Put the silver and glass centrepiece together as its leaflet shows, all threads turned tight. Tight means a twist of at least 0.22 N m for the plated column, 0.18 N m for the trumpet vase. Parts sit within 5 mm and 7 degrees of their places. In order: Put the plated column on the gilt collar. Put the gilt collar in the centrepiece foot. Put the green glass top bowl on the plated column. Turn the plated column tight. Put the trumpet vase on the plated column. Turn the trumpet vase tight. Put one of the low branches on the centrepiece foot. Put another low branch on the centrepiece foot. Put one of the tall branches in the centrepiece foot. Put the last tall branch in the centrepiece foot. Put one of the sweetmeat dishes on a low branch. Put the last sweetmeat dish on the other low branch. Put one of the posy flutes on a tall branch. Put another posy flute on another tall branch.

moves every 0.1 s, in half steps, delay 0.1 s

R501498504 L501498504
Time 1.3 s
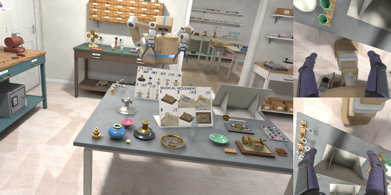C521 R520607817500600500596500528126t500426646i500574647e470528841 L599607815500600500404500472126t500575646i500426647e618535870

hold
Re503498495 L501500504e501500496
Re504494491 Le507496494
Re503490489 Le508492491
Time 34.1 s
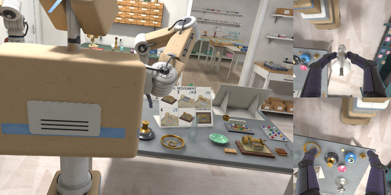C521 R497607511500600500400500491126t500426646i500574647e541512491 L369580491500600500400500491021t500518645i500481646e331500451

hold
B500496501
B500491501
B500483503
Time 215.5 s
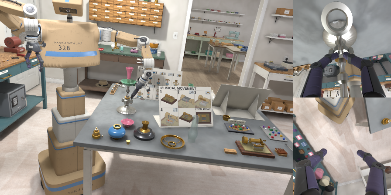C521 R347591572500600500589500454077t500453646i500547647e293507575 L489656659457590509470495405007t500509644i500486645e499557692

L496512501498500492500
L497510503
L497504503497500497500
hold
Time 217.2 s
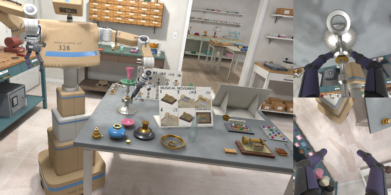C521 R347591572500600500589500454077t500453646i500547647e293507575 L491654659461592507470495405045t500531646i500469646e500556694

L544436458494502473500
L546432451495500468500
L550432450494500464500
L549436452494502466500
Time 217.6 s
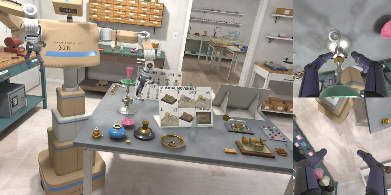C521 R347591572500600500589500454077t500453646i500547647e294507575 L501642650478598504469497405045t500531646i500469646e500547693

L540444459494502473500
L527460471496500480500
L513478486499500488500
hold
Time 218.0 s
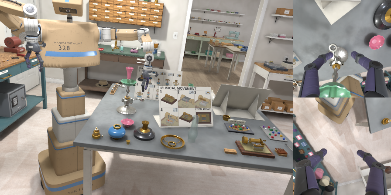C521 R347591572500600500589500454077t500453646i500547647e294507575 L511631642498600500468500405045t500531646i500469646e498541690

hold
L499498502
B500500501
B497501508
B492502521
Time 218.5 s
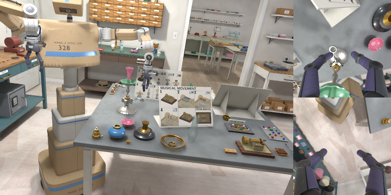C521 R347591572500600500589500454077t500453646i500547647e294507575 L512630641500600500468500405045t500531646i500469646e498540689

B487503536
B482503549
B478504560
B475505569
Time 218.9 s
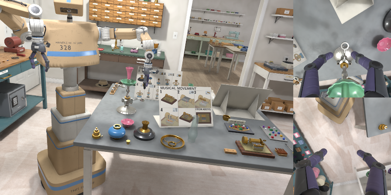C521 R355591575500600500593500463077t500453646i500547647e301507573 L512630660500600501477501403045t500531646i500469646e494540707

B474505573
B473505575
B474505572
B476505566
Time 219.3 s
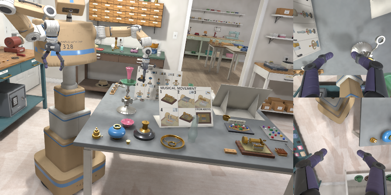C521 R371591585500600500598500483077t500453646i500547647e319507572 L507630701500600500498500400045t500531646i500469646e480540742

B479504557
B484503544
B490502528
B495501513
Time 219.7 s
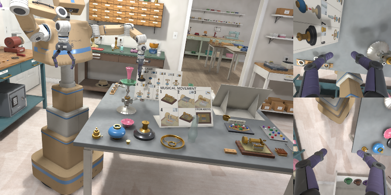C521 R382590596500600500600500499077t500453646i500547647e333507574 L497630732500600500514500401045t500531646i500469646e464540768

hold
hold
hold
hold
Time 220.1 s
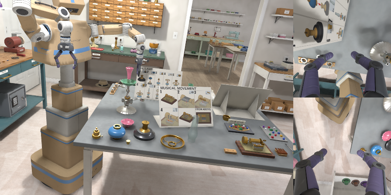C521 R384591597500600500600500502077t500453646i500547647e335507574 L496630736500600500517500401045t500531646i500469646e461541772

L478508511499502504500 B500500500
L458522521500504508500
L437534533502506514500
L427538542501508518500
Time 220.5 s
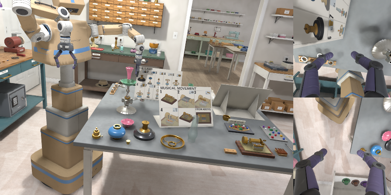C521 R384591597500600500600500502077t500453646i500547647e335507574 L492633738497600500515501401045t500531646i500469646e461542775

L418540549500510521500
L421534550499510519500
L420532555500508521500
L421530557500508521500
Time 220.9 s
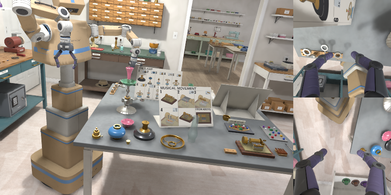C521 R384591597500600500600500502077t500453646i500547647e335507574 L476641747484599501509503400045t500531646i500469646e458546784

L421532558500510521500
L426532559500510521500
L426538561498510523500
L431544558498510523500e493522512
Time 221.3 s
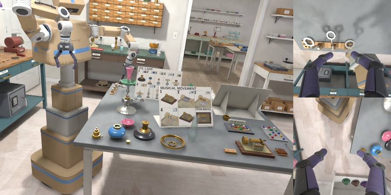C521 R384591597500600500600500502077t500453646i500547647e335507574 L459648759470595503501503400045t500531646i500469646e453551792

L440560551497510526500e502534493
L455570540497510524500e510548476
L469564524499506517500e509548472
L481550512500504508500e503544480
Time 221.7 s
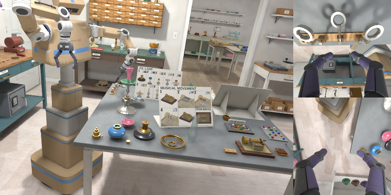C521 R384591597500600500600500502077t500453646i500547647e335507574 L447660770453588504494501400045t500531646i500469646e453558792

L488532503e500526487
L490520501e498514494
hold
L498500499
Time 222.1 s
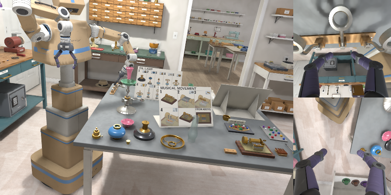C521 R384591597500600500600500502077t500453646i500547647e335507574 L444669771450586504492500400045t500531646i500469646e453564789

hold
hold
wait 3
L498496499
hold
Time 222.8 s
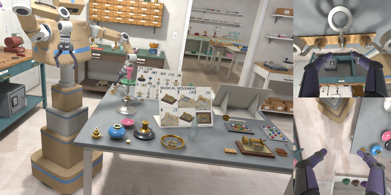C521 R384591597500600500600500502077t500453646i500547647e335507574 L444669771450587504492500400045t500531646i500469646e453565789

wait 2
L496506501t500496500i500505500
L494516500
L492520500500498500500t500496500
L494520500t500496500i500504500
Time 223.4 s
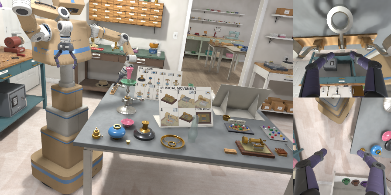C521 R384591597500600500600500502077t500453646i500547647e335507574 L443672771450587504492500400038t500527646i500473646e453566788

L494520500t500496500i500504500
L493520498t500499500i500501500
L494512500t500494498i500510497
Lt500498500i500502500
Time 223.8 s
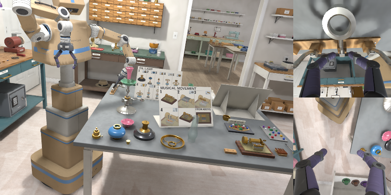C521 R384591597500600500600500502077t500453646i500547647e335507574 L442676771450586504493500400031t500524646i500476646e454569787

Lt500493498i500511497
Lt500502501i500498501
Lt500498501i500501501
Li500500502
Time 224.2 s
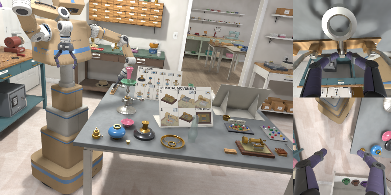C521 R384591597500600500600500502077t500453646i500547647e335507574 L442676771450587504493500400021t500520645i500483645e453569787

Lt500497501
Lt500496500i500504500
Lt500495500i500504500
Lt500495500i500504500
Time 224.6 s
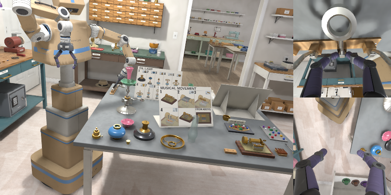C521 R384591597500600500600500502077t500453646i500547647e335507574 L442676771450587504493500400015t500516646i500485646e453569787

Lt500495500i500504500
Lt500496498i500506498
Lt500486493i500521490
Lt500477487i500534479
Lt500475486i500537476
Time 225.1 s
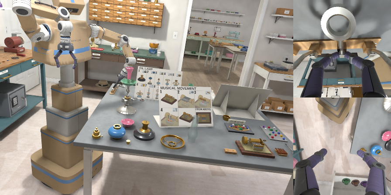C521 R384591597500600500600500502077t500453646i500547647e335507574 L442676771450587504493501400009t500513646i500487647e453569787

Lt500475486i500538476
L498494501
L498488501
L498480501498498499500
L498474499
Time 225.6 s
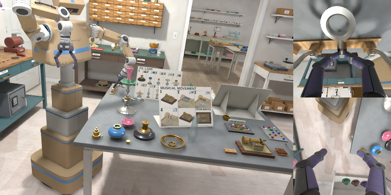C521 R384591597500600500600500502077t500453646i500547647e335507574 L442676771450587504493501400007t500512645i500488646e453569787

L498476499
L498476499
L498478499
L498484501
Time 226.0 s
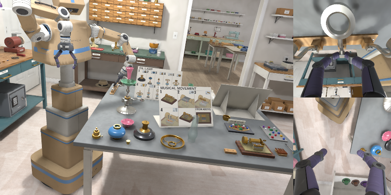C521 R384591597500600500600500502077t500453646i500547647e335507574 L442672771451587503494500400007t500512645i500488646e453566790

L498492501
hold
hold
L498474492505492496500
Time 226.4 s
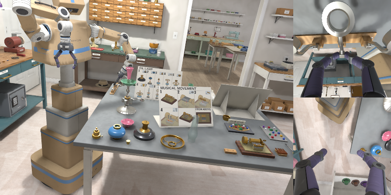C521 R384591597500600500600500502077t500453646i500547647e335507574 L442670771451587503494500400007t500512645i500488646e452565791

L495450483508482493500
L495432468515464487500
L494426452521448479500
L497432440522440477500
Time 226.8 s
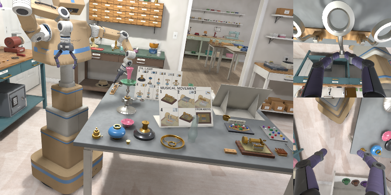C521 R384591597500600500600500502077t500453646i500547647e335507574 L442662767455589502508506400007t500512645i500488646e450561795

L500442435521438479500
L504452428517436480500
L507460423515436481500
L509468418511434480500e529486458
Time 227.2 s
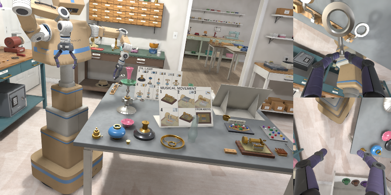C521 R384591597500600500600500502077t500453646i500547647e335507574 L443650754470595499551515415007t500512645i500488646e449556798

L509474418509434481500e532492447
L511480416507434481500e533498440
L510484412503434482500e534500430
L513488409501432483500
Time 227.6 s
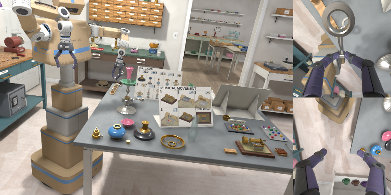C521 R384591597500600500600500502077t500453646i500547647e335507574 L447645736485599496585511449007t500512645i500488646e456555788

L513492411499432484500
L513496409497432482500e526494405
L513498409495432483500e522486398
L513498409491432484500e511494397
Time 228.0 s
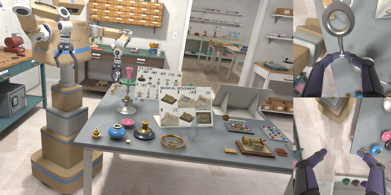C521 R384591597500600500600500502077t500453646i500547647e335507574 L450644717500600492600500495007t500512645i500488646e462555770

L512500413489432484500e504496399
L514502413485432484500e498496401
L515508414483434484500e490504403
L513508415480434487500e481508406
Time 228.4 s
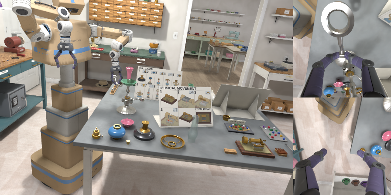C521 R383591597500600500600500502077t500453646i500547647e335507574 L454644698516598489590490543007t500512645i500488646e464553749

L511510418478434488500e475508407
L514514421475436486500e474518418
L515516423473438487500
L517518430474444489500
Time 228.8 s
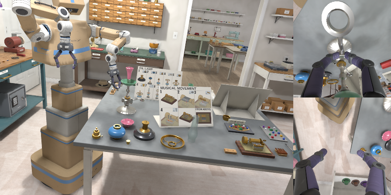C521 R383591597500600500600500502077t500453646i500547647e335507574 L458647680531594486560492580007t500512645i500488646e460555730

L519518442478454490500
L523514466486474494500
L527510484
L526506497
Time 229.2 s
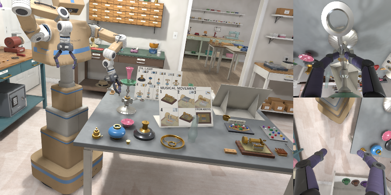C521 R383591596500600500600500502077t500453646i500547647e335507574 L463651667543589485531502595007t500512645i500488646e454562719

L518504499
L508500500500500500500
hold
hold
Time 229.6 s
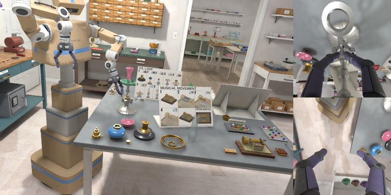C521 R383591597500600500600500502077t500453646i500547647e335507574 L467653666543589484530502595007t500512645i500488646e454562720

hold
L499498504
hold
L500498506
L500498506
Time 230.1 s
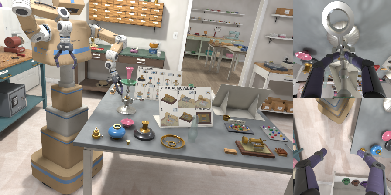C521 R383591597500600500600500502077t500453646i500547647e335507574 L467653666543589484530502595007t500512645i500488646e454562720

L500498506
hold
hold
L504500501
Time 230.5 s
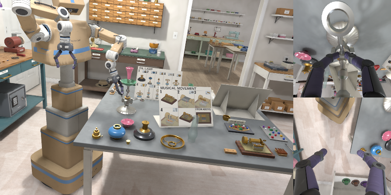C521 R383591597500600500600500502077t500453646i500547647e335507574 L467653667543589484530502595007t500512645i500488646e455563720

L510502499
L512504499499500502500
L508504500
L504504501
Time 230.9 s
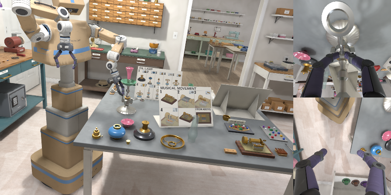C521 R383591597500600500600500502077t500453646i500547647e335507574 L469654666542589484530503595007t500512645i500488646e455563721

L501506502
L499508502501500502500
L499508502501500504500
L501510502502500506500
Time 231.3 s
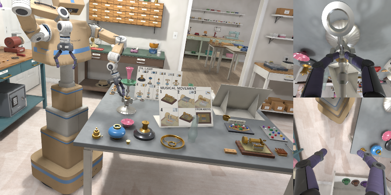C521 R383591597500600500600500502077t500453646i500547647e335507574 L470656666541590484530503595007t500512645i500488646e455564721

L501512502500500506500
L501512502500500506500
L501510504502500506500
L499504502
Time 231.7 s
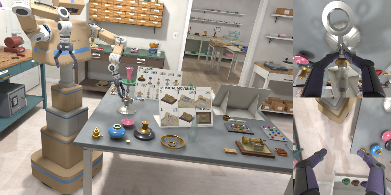C521 R383591597500600500600500502077t500453646i500547647e335507574 L470659666537592485530503595007t500512645i500488646e454566721

L499500502
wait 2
Lt500487494i500521490
Lt500501500i500501500
Lt500502500i500498500
L497500505t500503500i500496500
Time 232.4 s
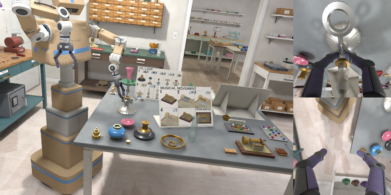C521 R383591597500600500600500502077t500453646i500547647e335507574 L470660666537592485530503595010t500514645i500487646e454566721

L495492506t500510500i500489500
L490480507t500524500i500476500e501486496
L484466509t500519500i500481500
L479456512502502499500
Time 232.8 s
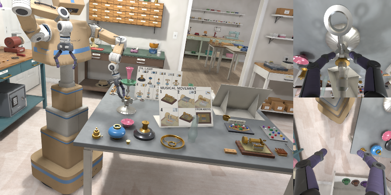C521 R383591597500600500600500502077t500453646i500547647e335507574 L469658666537592485530503595043t500531646i500471647e454565721

L471448523509520504500t500502500
L466444533517542508500i500499500
L469448542522556510500
L470456548522562512500
